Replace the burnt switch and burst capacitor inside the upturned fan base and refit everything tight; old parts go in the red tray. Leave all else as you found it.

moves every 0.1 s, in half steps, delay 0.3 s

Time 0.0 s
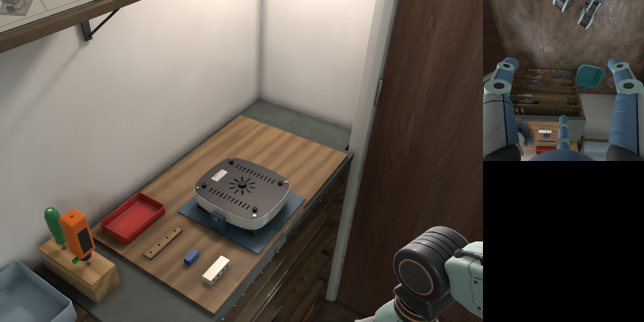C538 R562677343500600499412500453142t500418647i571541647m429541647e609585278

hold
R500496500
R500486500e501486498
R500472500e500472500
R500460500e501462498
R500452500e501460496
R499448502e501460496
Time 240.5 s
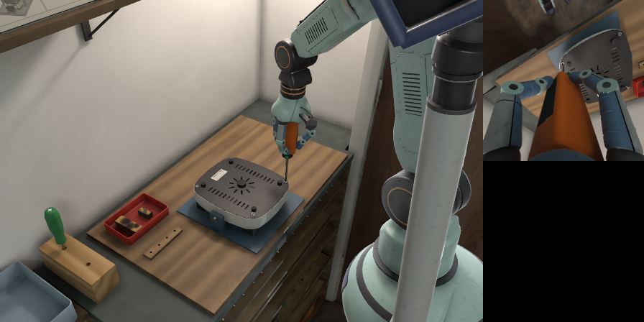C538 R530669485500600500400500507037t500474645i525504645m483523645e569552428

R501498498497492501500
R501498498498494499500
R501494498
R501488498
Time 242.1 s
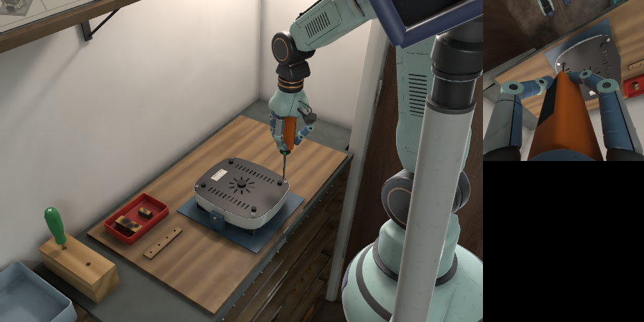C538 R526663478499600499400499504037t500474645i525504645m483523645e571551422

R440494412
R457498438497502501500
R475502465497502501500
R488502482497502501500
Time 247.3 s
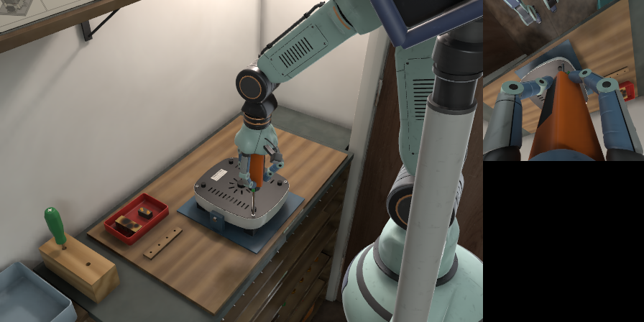C538 R508669453498600500400499507037t500474645i526502645m486524644e567551421

R501510498
R501504498
R501502498
R501500498
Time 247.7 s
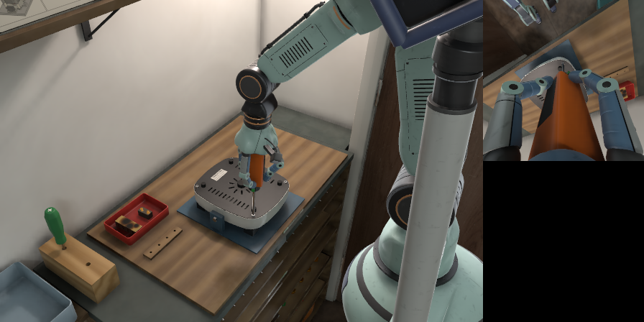C538 R508669453499600500400499508037t500474645i526502645m485524644e567551421

R500498500500496500500
R500498500500490500500
hold
R500494500498498499500
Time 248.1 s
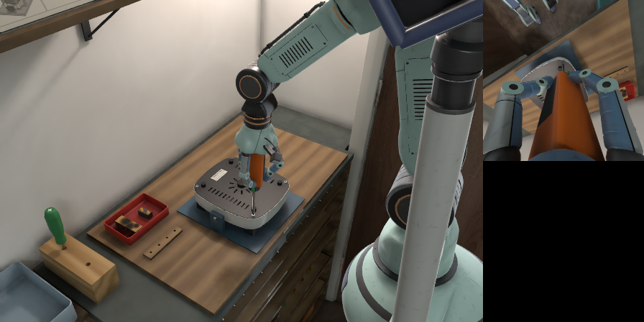C538 R508669453499600500400499507037t500474645i526503645m485524644e568551421

R500488500
R501486498
R501490498
hold
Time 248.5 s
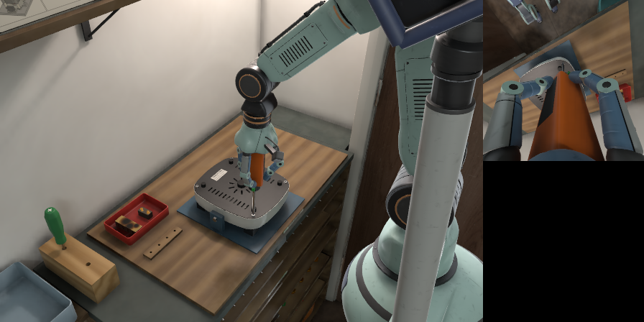C538 R508668453499600499400499503037t500474645i526503645m485523645e568551421

hold
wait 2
R494484504
R485472511
R467478524500502500500
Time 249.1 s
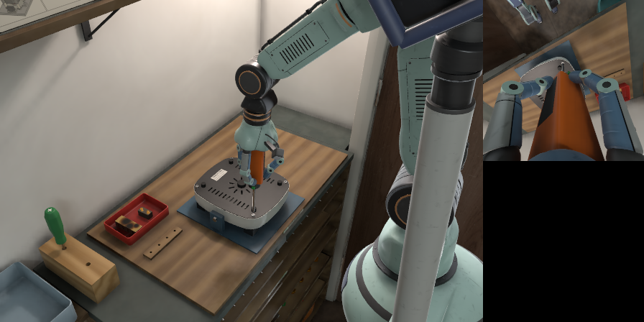C538 R508667453499600499400499503037t500474645i526503645m485523645e569551420

R448492535
R428496547500504500500i453484461m536466463
R416496555
R413496558502504501500
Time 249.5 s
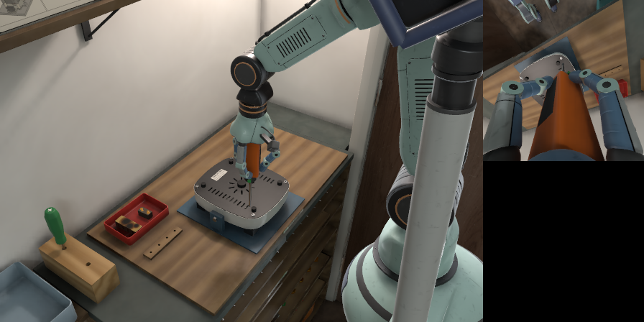C538 R503663457499600499400499504037t500474645i526503645m485523645e564552423

R413496558502504501500
R418494556502504501500
R424496552502504501500
R446500535
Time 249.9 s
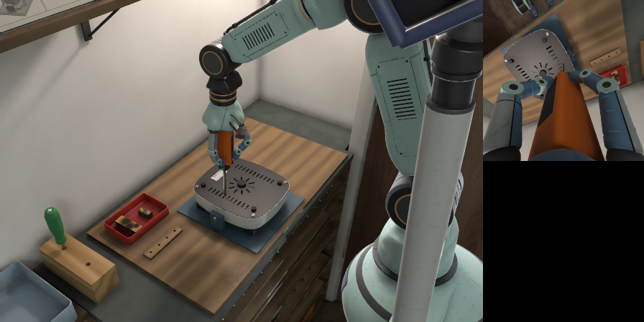C538 R486662469499600499400499506037t500474645i526503645m485523644e550559432

R469502520499502502500
R488500508
R497498503
R500498500502500501500
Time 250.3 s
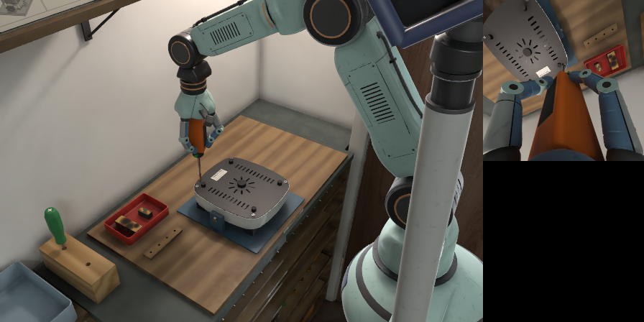C538 R472662478500600499400500508037t500474645i526503645m485523644e541565437

hold
hold
hold
hold
